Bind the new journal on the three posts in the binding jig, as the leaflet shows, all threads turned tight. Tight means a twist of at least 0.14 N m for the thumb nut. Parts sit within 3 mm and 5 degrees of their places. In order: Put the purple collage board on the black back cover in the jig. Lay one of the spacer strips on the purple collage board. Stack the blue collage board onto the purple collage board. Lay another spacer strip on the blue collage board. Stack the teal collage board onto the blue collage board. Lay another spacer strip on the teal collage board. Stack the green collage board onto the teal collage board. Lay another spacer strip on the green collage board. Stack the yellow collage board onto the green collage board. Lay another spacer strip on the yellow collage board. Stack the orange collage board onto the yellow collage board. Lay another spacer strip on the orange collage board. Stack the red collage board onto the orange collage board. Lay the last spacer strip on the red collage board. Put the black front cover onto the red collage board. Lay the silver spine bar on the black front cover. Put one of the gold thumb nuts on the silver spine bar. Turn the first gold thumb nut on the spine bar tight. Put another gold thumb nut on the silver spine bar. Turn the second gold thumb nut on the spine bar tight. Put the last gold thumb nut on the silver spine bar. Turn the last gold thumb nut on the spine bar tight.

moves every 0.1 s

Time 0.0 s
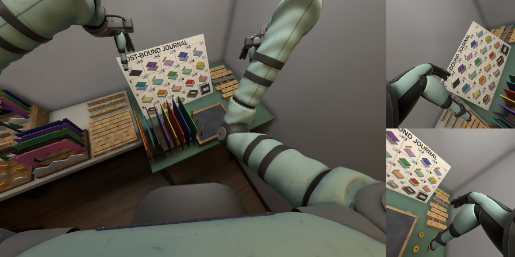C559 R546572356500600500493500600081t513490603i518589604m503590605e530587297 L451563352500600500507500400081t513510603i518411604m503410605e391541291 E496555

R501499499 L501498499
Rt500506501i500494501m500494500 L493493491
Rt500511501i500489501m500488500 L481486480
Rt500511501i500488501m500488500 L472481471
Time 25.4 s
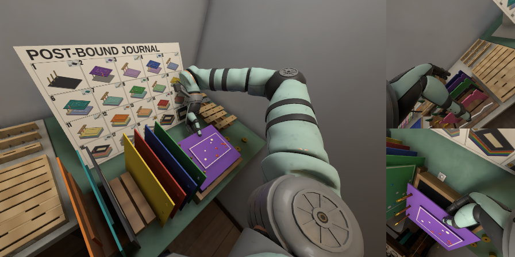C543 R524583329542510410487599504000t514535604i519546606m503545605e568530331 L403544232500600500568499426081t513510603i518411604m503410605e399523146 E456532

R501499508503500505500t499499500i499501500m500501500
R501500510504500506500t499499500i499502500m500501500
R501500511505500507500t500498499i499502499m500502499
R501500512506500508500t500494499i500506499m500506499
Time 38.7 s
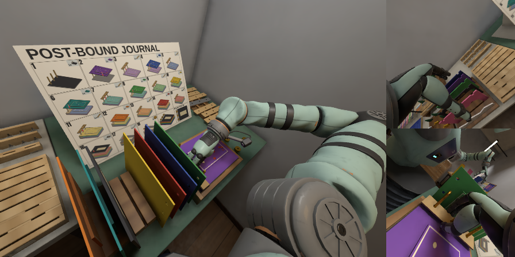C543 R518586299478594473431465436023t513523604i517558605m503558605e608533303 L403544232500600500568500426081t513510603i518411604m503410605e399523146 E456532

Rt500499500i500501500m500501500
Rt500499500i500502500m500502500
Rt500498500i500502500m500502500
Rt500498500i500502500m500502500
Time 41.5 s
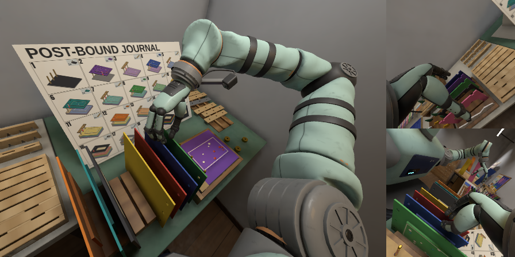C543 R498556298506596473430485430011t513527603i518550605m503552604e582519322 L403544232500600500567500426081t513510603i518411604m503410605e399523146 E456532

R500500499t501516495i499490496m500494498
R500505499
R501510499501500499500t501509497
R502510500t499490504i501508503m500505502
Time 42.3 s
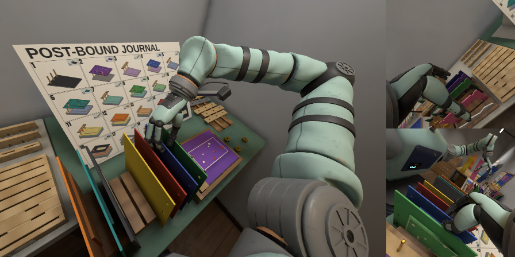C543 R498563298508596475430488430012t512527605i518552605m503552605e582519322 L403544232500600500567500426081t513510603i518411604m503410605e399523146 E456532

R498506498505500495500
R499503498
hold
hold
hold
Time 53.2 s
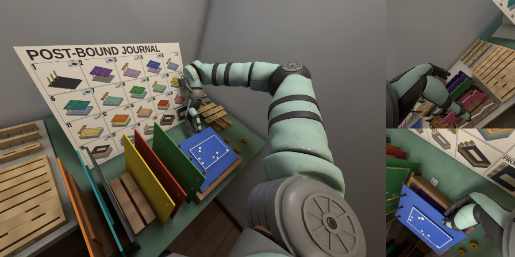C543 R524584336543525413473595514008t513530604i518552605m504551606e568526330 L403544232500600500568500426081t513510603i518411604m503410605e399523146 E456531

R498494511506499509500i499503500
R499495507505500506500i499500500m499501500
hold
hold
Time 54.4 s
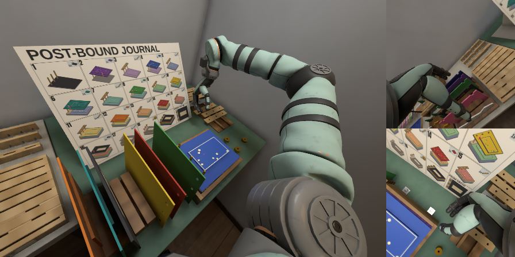C543 R527576360531567433449571548026t513520604i518559605m503559605e577523326 L403544232500600500568500426081t513510603i518411604m503410605e399523146 E456532

R502492541516500509500
R499495543516500509500
R497498544517500509500
R494501544517500509500
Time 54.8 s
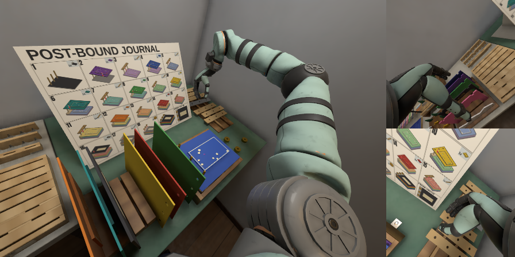C543 R526575380520585451441551563026t513520604i518559605m503559605e575524327 L403544232500600500568500426081t513510603i518411604m503410605e399523146 E456532

R492503545517500509500
R490506546517500509500
R487509546517500510500
R485511545517500510500
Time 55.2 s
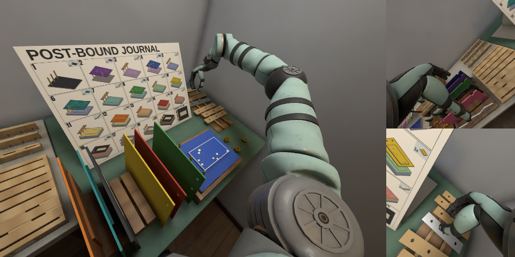C543 R521578401508596473435526572026t513520604i518559605m503559605e567528331 L403544232500600500568500426081t513510603i518411604m503410605e399523146 E456532

R484513543517500509500
R483514540518500509500
R483515535517500509500
R487513525514501508500
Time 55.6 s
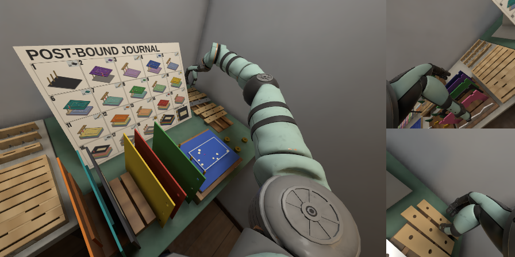C543 R513585419495600496434500575026t513520604i518559605m503559605e557537335 L403544232500600500568500426081t513510603i518411604m503410605e399523145 E456532

R492509515511501506500
R496504506
R499501500502500501500
R500499498501500501500
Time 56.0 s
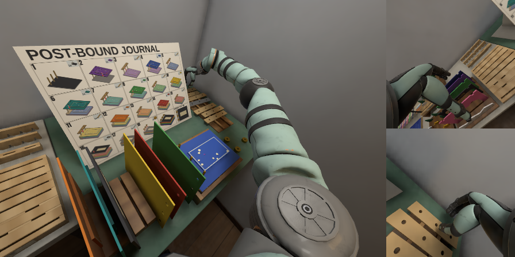C543 R512587422491600503434492575026t513520604i518559605m503559605e556541336 L403544232500600500568500426081t513510603i518411604m503410605e399523145 E456532

hold
hold
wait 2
R500498497
hold
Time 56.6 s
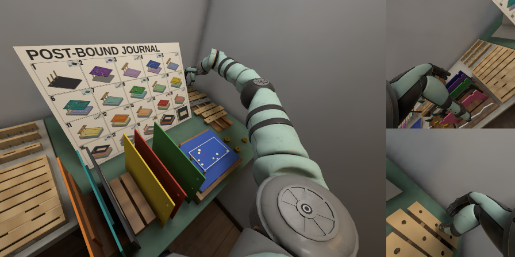C543 R512587422490599503435491575026t513520604i518559605m503559605e557541335 L403544232500600500568500426081t513510603i518411604m503410605e399523145 E456532

hold
hold
R500505498
R501512498499499501500
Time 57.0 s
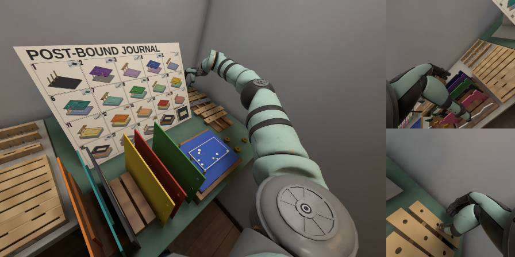C543 R512589422490599503434491575026t513520604i518559605m503559605e557541336 L403544232500600500568500426081t513510603i518411604m503410605e399523145 E456532

R502514498
R502514498499499501500
R501510498
R501507498
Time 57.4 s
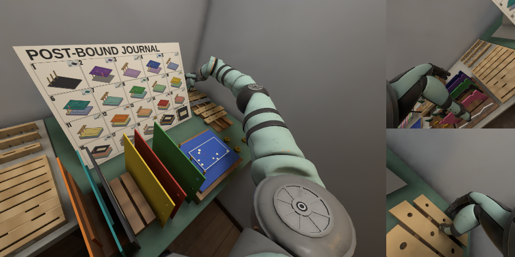C543 R512595422489599501433492574026t513520604i518559605m503559605e556545336 L403544232500600500568500426081t513510603i518411604m503410605e399523145 E456532

R501504498
R500502498
R499500499
R499499499
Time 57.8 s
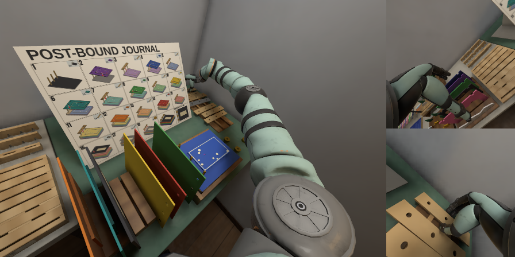C543 R512597422489599502433491574027t513519604i518559605m503559605e555547336 L403544232500600500568500426081t513510603i518411604m503410605e399523145 E456532

R498499500t500500501
R498498500
R499496499
R500493498
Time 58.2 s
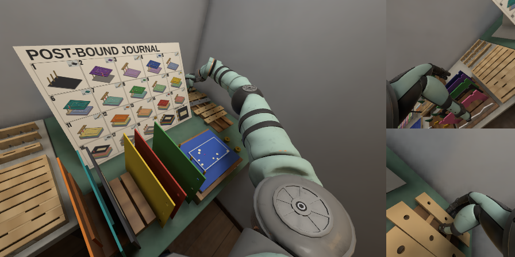C543 R511596423489599501433492574027t513519605i518559605m503559605e553547336 L403544232500600500568500426081t513510603i518411604m503410605e399523145 E456532

R500490497501500499500
R500489496502500498500t500500499
R500488496503500498500
R499489496502500498500
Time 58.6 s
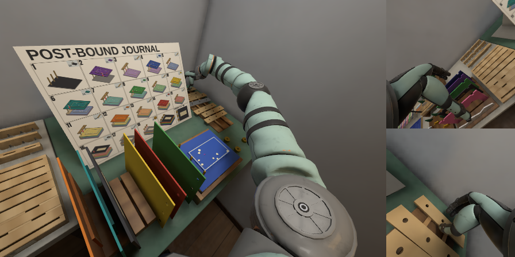C543 R511592423492600505433491574027t513519604i518559605m503559605e556544336 L403544232500600500568500426081t513510603i518411604m503410605e399523145 E456532

R500492497
hold
hold
R500506498500502501500
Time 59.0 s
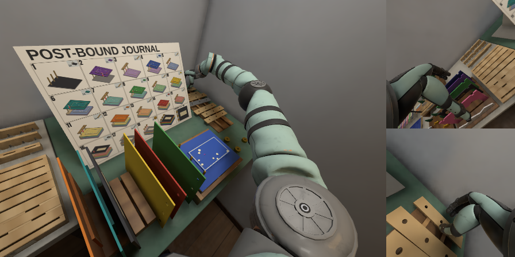C543 R511591422492600505433491574027t513519604i518559605m503559605e556543336 L403544232500600500568500426081t513510603i518411604m503410605e399523145 E456532

R500513499499504502500
R501512499
R500508498e494503501
R500503498
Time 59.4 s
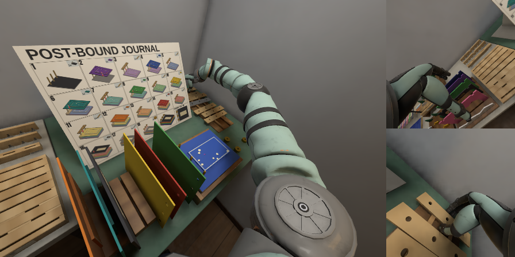C543 R511597422491600504436491576027t513519604i518559605m503559605e556545336 L403544232500600500567500426081t513510603i518411604m503410605e399523145 E456532

R500499498
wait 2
Rt500504500i500495500m500495500
R500497498
Rt500499500i500497500m500497500
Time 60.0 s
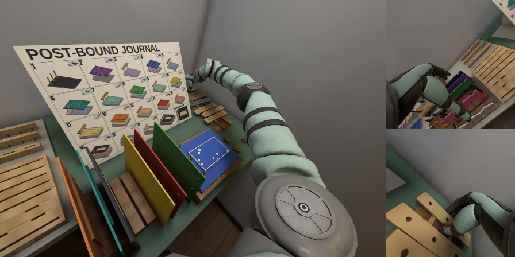C543 R511597422491600504436491576025t513519605i518557606m503556606e556544336 L403544232500600500568500426081t513510603i518411604m503410605e399523145 E456532

Rt500507499i500497499m500499499
R501498498t501515497i500493498m500497498
Rt502521494i500490496m501495497
hold
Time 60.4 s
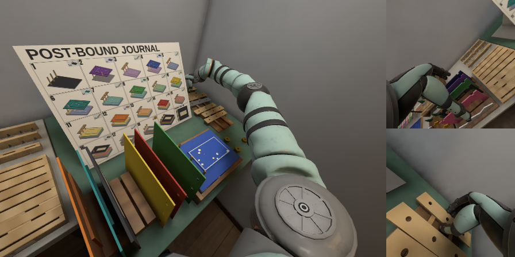C543 R511597422491600504436491576023t513521604i518556605m503557605e556544336 L403544232500600500568500426081t513510603i518411604m503410605e399523145 E456532

Rt502519494i499488496m500492498
Rm500492498
Ri499487497
hold
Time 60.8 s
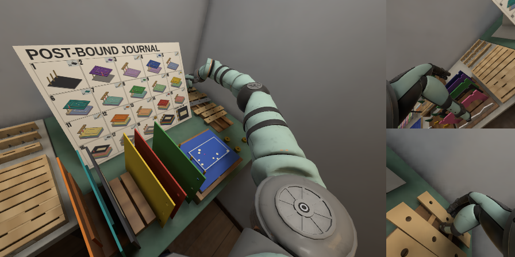C543 R511597422491600504436491576023t513521604i517557605m503557605e556544336 L403544232500600500568500426081t513510603i518411604m503410605e399523145 E456532

Ri500489497
hold
hold
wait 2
Ri499491497
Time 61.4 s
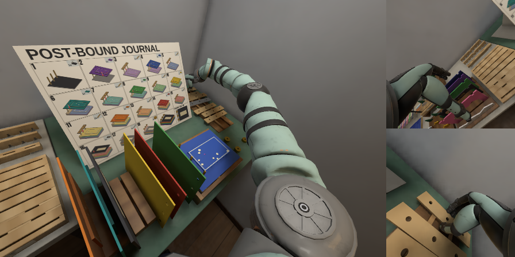C543 R511597422491600504436491576023t513521604i518557605m503557605e556544336 L403544232500600500568500426081t513510603i518411604m503410605e399523145 E456532

hold
hold
hold
hold
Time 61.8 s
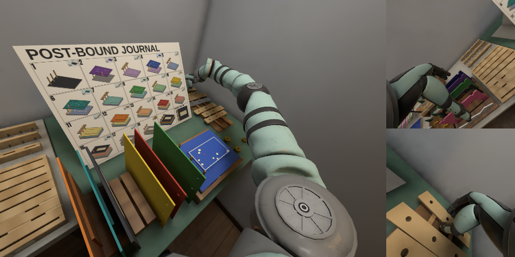C543 R511597422491600504436491576023t514522604i517557605m503557605e556544336 L403544232500600500568500426081t513510603i518411604m503410605e399523145 E456532

R503487496
R507477493500498500500
R513473486500492501500
R517474479500485501500
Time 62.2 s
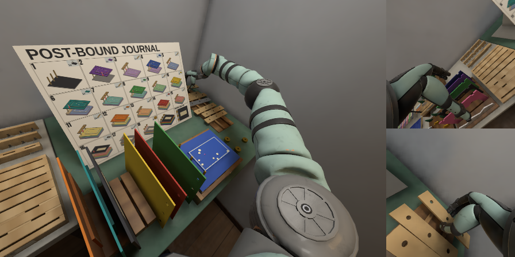C543 R514589420490599504432491573023t514522604i517557605m503557605e562540334 L403544232500600500567500426081t513510603i518411604m503410605e399523145 E456532

R520474474500482501500
R520474469499482502500
R519475465499482502500
R517476462499482501500
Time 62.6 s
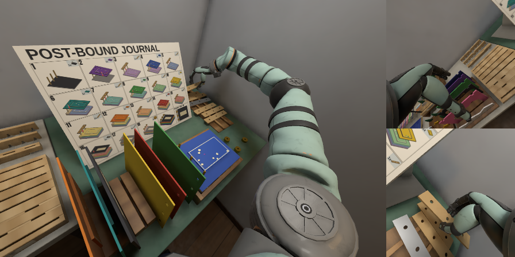C543 R522579407488599501415489552023t514522604i517557605m503557605e576534329 L403544232500600500567500426081t513510603i518411604m503410605e399523145 E456532

R515477459499481501500
R513478457499481502500
R511480455499482502500
R509482453499482502500
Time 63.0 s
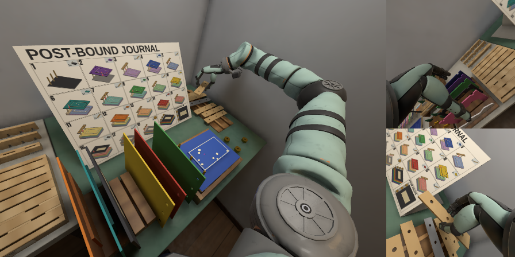C543 R527570389486599498405487528023t514522604i517557605m503557605e589528321 L403544232500600500568500426081t513510603i518411604m503410605e399523146 E456532

R507484451499481501500
R505486449499481501500
R502488448499482502500
R500490447499482502500
